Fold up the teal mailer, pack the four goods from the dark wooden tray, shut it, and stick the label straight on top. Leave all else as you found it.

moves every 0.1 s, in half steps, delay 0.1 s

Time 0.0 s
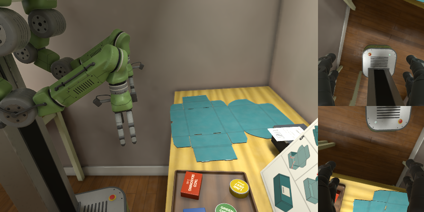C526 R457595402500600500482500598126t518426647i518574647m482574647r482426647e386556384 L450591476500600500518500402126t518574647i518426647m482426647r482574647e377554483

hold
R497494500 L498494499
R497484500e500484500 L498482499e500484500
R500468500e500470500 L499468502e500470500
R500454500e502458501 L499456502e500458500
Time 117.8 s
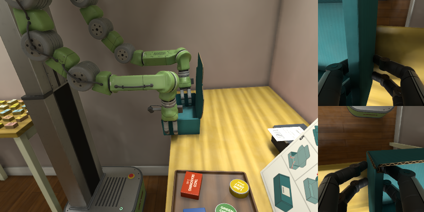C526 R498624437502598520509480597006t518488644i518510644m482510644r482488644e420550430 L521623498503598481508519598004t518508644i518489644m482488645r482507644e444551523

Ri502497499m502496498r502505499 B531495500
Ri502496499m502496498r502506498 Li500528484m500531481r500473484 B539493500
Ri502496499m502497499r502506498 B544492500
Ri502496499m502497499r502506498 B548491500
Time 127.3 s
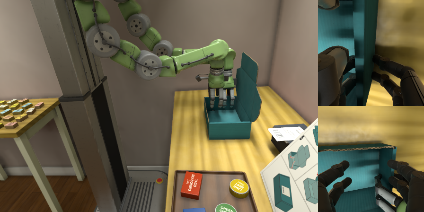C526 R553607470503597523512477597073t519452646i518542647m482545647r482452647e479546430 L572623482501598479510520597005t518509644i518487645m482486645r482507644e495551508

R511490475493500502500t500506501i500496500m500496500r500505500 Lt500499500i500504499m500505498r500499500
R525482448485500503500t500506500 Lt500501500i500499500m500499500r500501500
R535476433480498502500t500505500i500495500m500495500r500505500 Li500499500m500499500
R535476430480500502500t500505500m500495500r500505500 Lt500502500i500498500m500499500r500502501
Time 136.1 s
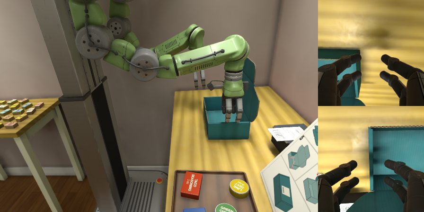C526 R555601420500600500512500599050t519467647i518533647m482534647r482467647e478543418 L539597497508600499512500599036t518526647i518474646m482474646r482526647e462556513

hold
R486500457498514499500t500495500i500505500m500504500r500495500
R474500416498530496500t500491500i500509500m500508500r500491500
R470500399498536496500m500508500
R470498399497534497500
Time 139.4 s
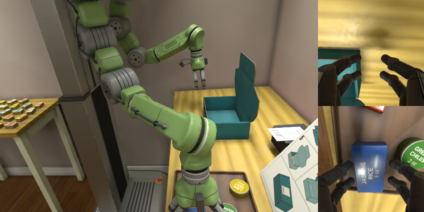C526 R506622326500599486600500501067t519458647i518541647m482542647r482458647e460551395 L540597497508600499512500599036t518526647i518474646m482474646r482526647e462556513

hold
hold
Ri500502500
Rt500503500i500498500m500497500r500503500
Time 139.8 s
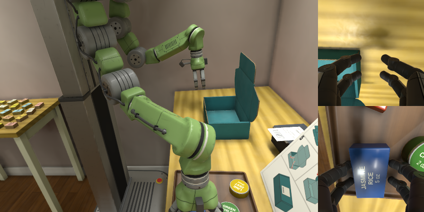C526 R506625326500599486600500501067t519458647i518541647m482542647r482458647e460552395 L540597497508600499512500599036t518526647i518474646m482474646r482526647e462556513

Rt500505500i500495500m500495500r500505500
Rt500505500
Rt500505500i500495500m500495500r500505500
Rt500505500i500495500m500495500r500505500
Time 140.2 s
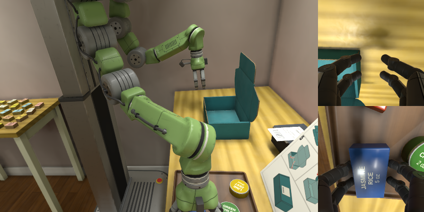C526 R506625326500599486600500501060t519462647i518538647m482538647r482461647e460552395 L539597497508600499512500599036t518526647i518474646m482474646r482526647e462556513

Rt500505500i500495500m500495500r500505500
Rt500502500i500497500m500498500r500502500
Rt500505499i500491499m500492499r500508499
Rt500509498i500485497m500485497r500514497
Rt500511497i500483496m500483496r500516496
hold
Rt500510498m500485497r500515497
Ri500485497
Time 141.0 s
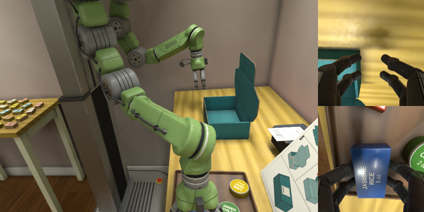C526 R506625326500599486600500501053t519466646i518535646m482534646r482465646e460552395 L539597497508600499512500599036t518526647i518474646m482474646r482526647e462556513

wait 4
R497496503
hold
hold
hold
R499468502
R500440503
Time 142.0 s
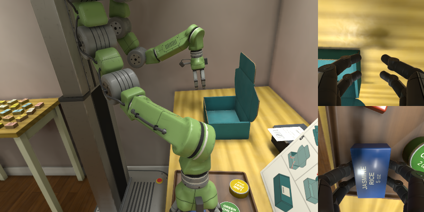C526 R506625326500599486600500501053t519466646i518535646m482534646r482465646e460552395 L540597497508600499512500599036t518526647i518474646m482474646r482526647e462556513

R508432509500496500500
R516438519500488500500
R539448538500476500500
R559462557502464501500
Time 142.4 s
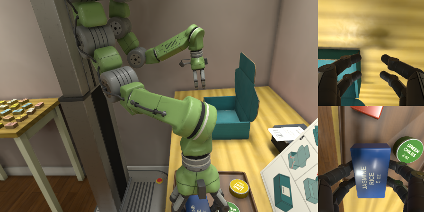C526 R508612327501599486600500505053t519466646i518535646m482534646r482465646e459550397 L539597497508600499512500599036t518526647i518474646m482474646r482526647e462556513

R573472569502458501500
R577474573500454500500
R576474574500452500500
R575472576501454498500
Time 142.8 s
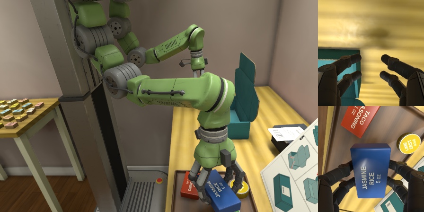C526 R523606341504599487594501535053t519466646i518535646m482534646r482465646e462549400 L540597497508600499512500599036t518526647i518474646m482474646r482526647e462556513

R565478581501458498500
R554482588501464498500
R537488596501470498500
R526492603501474498500
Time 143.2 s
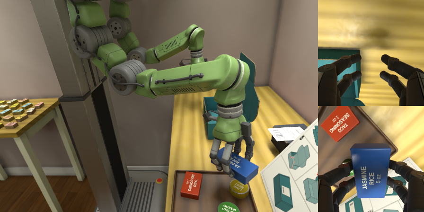C526 R538601359508599489578501562053t519466646i518535646m482534646r482465646e466547404 L540597497508600499512500599036t518526647i518474646m482474646r482526647e462556513

R521496609501478498500
R519494608501478498500
R519496608500478500500
R519496608500478500500
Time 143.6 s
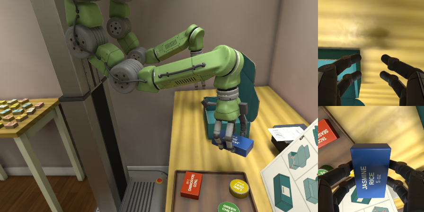C526 R543600382510599490566501575053t519466646i518535646m482534646r482465646e464548410 L539597497508600499512500599036t518526647i518474646m482474646r482526647e462556513

R519496608503478500500
R521496606503478500500
R521496606501478498500e513492522
R519496608501478498500e518492523
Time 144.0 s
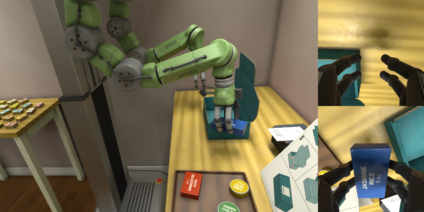C526 R548600405511599492552501585053t519466646i518535646m482534646r482465646e464549415 L540597497508600499512500599036t518526647i518474646m482474646r482526647e462556513

R519494608501478498500e522494524
R521494606503478500500e528494526
R521496606502478501500e531490529
R521496606500478500500e533488533
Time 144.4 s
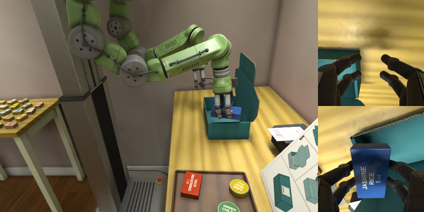C526 R553600429513599494537501593053t519466646i518535646m482534646r482465646e469547421 L539597497508600499512500599036t518526647i518474646m482474646r482526647e462556513

R519494608501478498500
R519494605503478500500
R519500599503478500500
R516510587501482498500
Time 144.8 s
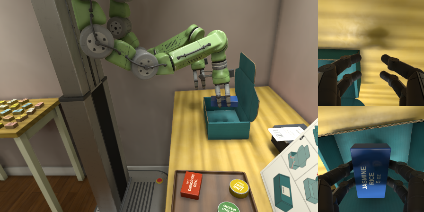C526 R557599452513599496522501598053t519466646i518535646m482534646r482465646e477544428 L540597497508600499512500599036t518526647i518474646m482474646r482526647e462556513

R509532557501488498500
R504552527
R500566506503498500500
R497570497
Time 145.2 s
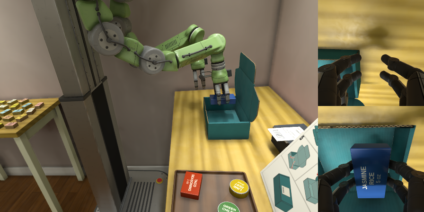C526 R560606466514599497512501599053t519466646i518535646m482534646r482465646e481543434 L540597497508600499512500599036t518526647i518474646m482474646r482526647e462556513

R497564495
R498556496
R498540496
R498526496
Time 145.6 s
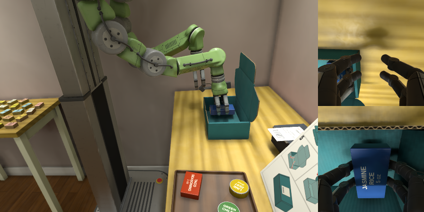C526 R560621466513599498512500599053t519466646i518535646m482534646r482465646e483545435 L540597497508600499512500599036t518526647i518474646m482474646r482526647e462556513

R498512496
hold
R498496499
hold
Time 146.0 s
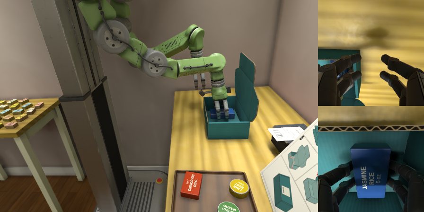C526 R560624466514599498512500599053t519466646i518535646m482534646r482465646e483546435 L540597497508600499512500599036t518526647i518474646m482474646r482526647e462556513

hold
hold
R498498499
R500498497
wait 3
Rt500505499i500492499m500492499r500507499
Rt500501500i500499500m500499500r500501500
Rt500499500i500501500m500501500r500499500
Rt500499500i500502500m500502500r500499500
Rt500498500i500502500m500502500r500498500
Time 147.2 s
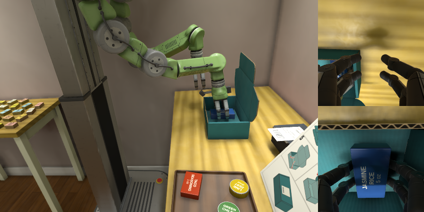C526 R560624465514599498512500599056t519464647i518536647m482536647r482464647e483546435 L540597497508600499512500599036t518526647i518474646m482474646r482526647e462556513

Rt500497500i500502500m500502500r500498500
Rt500495500i500505500m500505500r500495500
R496500499i500504500r500496500
hold
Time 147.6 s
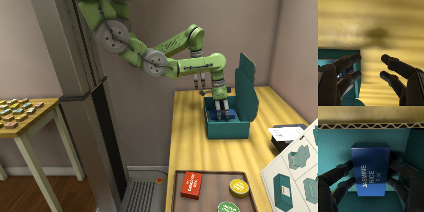C526 R560624465514599498512500599062t519461647i518539647m482538647r482461647e483546435 L540597497508600499512500599036t518526647i518474646m482474646r482526647e462556513

hold
hold
hold
R498458499
R498418499
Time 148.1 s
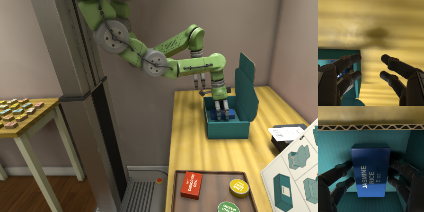C526 R560624465514599498512500599067t519459646i518541647m482541647r482459646e483546435 L540597497508600499512500599036t518526647i518474646m482474646r482526647e462556513

R497406495
R493416486500496500500
R489436460499490502500
R484462432499484502500
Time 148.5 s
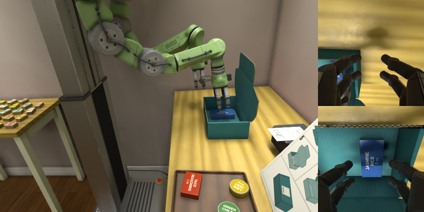C526 R560607464514599499510500599067t519459646i518541647m482541647r482459646e480544433 L539597497508600499512500599036t518526647i518474646m482474646r482526647e462556513

R478484411500478500500
R474494397500474500500
R472498393499474502500
R473498396497474500500
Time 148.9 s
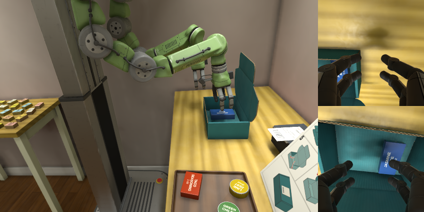C526 R556602447514599501495499600067t519459646i518541647m482541647r482459646e473547425 L540597497508600499512500599036t518526647i518474646m482474646r482526647e462556513

R474498397498474499500e466498469 Le501502498
R475498396500474500500
R474500397500474500500
R474500397497474500500
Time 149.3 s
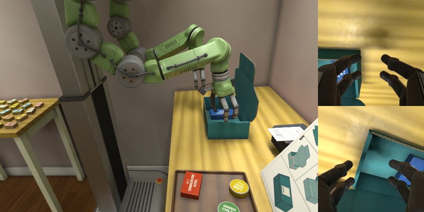C526 R551601424514599504475499597067t519459646i518541647m482541647r482459646e465547418 L539597497508600499512500599036t518526647i518474646m482474646r482526647e462556513

R473498396497474500500
R474496394498474499500
R474498397500474500500
R473498399499472502500
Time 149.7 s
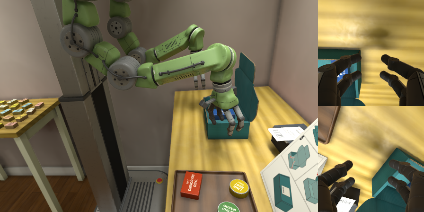C526 R545601401514599507457499590067t519459646i518541647m482541647r482459646e461547413 L540597497508600499512500599036t518526647i518474646m482474646r482526647e462556513

R464502407497470500500
R450508416498466499500
R433516431498460499500
R418522442497454500500
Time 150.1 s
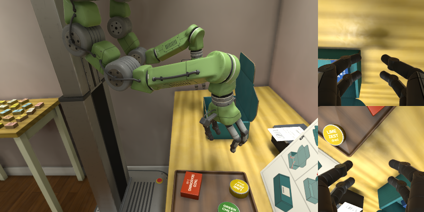C526 R537602381512599510438499578067t519459646i518541647m482541647r482459646e460545408 L540597497508600499512500599036t518526647i518474646m482474646r482526647e462556513

R412524447497452500500
R410524448500454500500
R413524448500454500500
R421524452499456502500
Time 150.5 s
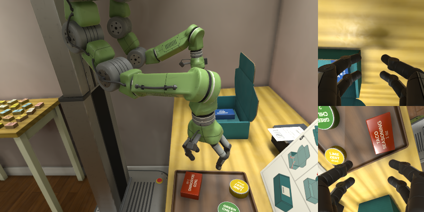C526 R517608367508599514413500549067t519459646i518541647m482541647r482459646e452545408 L539597497508600499512500599036t518526647i518474646m482474646r482526647e462556513

R449514470499472502500
R482504490
R497498500497498500500
R499498502
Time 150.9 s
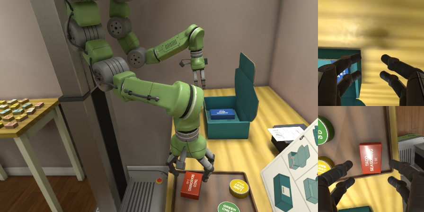C526 R508611362506599516406500534067t519459646i518541647m482541647r482459646e451545408 L540597497508600499512500599036t518526647i518474646m482474646r482526647e462556513

hold
hold
hold
R499522502t500502500i500497500m500497500r500503500
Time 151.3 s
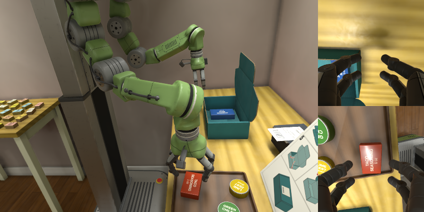C526 R508611362506599515406500533067t519459646i518541647m482541647r482459646e451545408 L539597497508600499512500599036t518526647i518474646m482474646r482526647e462556513

R497544500502502501500t500506499i500491499m500491499r500509499
R497546500t500502500i500497500m500497500r500503500
R497540500t500499500i500501500m500501500r500499500
R499534502
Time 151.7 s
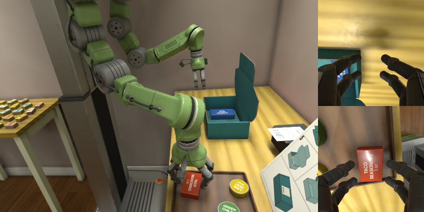C526 R508619362505599515406499534058t519462646i518536646m482536646r482464646e452547407 L540597497508600499512500599036t518526647i518474646m482474646r482526647e462556513

R499530502
R499518502
hold
hold
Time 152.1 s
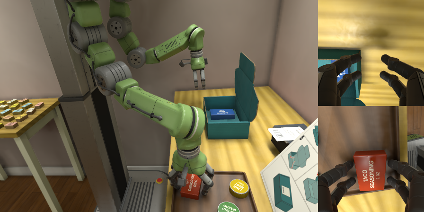C526 R508624362505599515406499534063t519460646i518539646m482539646r482461646e452548407 L539597497508600499512500599036t518526647i518474646m482474646r482526647e462556513

hold
Ri500501500
hold
Ri500502500
R497500503
hold
Ri500502501
Ri500503501
Rt500503500i500498500m500497500r500503500
Rt500505500i500495500m500495500r500505500
hold
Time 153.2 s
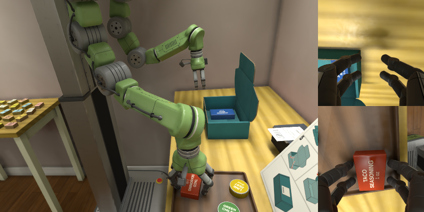C526 R508624362505599515406499534062t519460646i518539647m482539647r482461646e452548407 L540597497508600499512500599036t518526647i518474646m482474646r482526647e462556513

Rt500505500i500495500m500495500r500505500
Rt500505500i500495500m500495500r500505500
Ri500495500m500495500r500505500
Rt500499500i500495500m500501500r500500501
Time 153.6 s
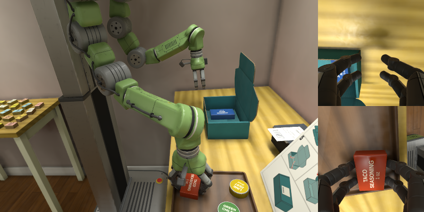C526 R507625362505599515406499534052t519466646i518534647m482534647r482466646e452548407 L539597497508600499512500599036t518526647i518474646m482474646r482526647e462556513

Rt500503499i500494499m500494499r500505499
Rt500508499i500489498m500488498r500511498
Rt500512498i500485497m500483497r500517496
Ri500485497
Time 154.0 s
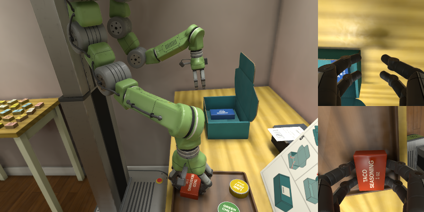C526 R508625362505599515406499534049t519467646i518533647m482533647r482467647e452548407 L539597497508600499512500599036t518526647i518474646m482474646r482526647e462556513

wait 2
R499470502
R500442500
R506434505500504500500e497478503 Le500502500
R517440514500512500500e500480503
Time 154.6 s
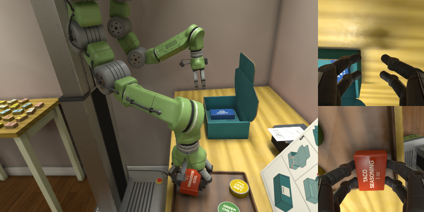C526 R508619362505599515406500534049t519468646i518532647m482533647r482468646e452547408 L540597497508600499512500599036t518526647i518474646m482474646r482526647e462556513

R542452530500524500500
R568462544500536500500
R581470553500544500500
R586472556501546498500
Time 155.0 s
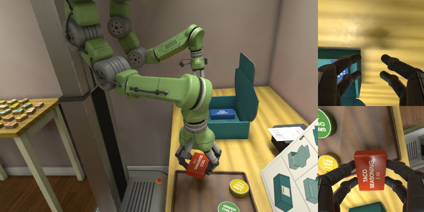C526 R517608368507599513413500550049t519468646i518532647m482533647r482468646e453545409 L539597497508600499512500599036t518526647i518474646m482474646r482526647e462556513

R586472559501548498500
R582474561501548498500
R570480572501544498500
R557486584501538498500
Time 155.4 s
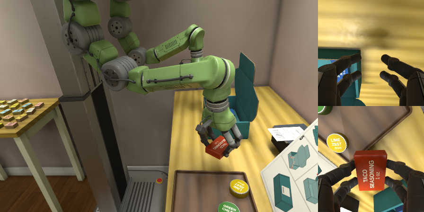C526 R536603380511599510436500577049t519468646i518532647m482533647r482468646e459545409 L540597497508600499512500599036t518526647i518474646m482474646r482526647e462556513

R545492595501536498500
R538492600501536498500
R534494602501534498500
R536496601501534498500
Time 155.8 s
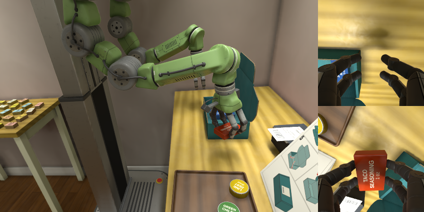C526 R547601400514599506460500592049t519468646i518532647m482533647r482468646e463546412 L540597497508600499512500599036t518526647i518474646m482474646r482526647e462556513

R537496602501534498500
R537496602501534498500
R537494602501534498500
R536494601503534500500
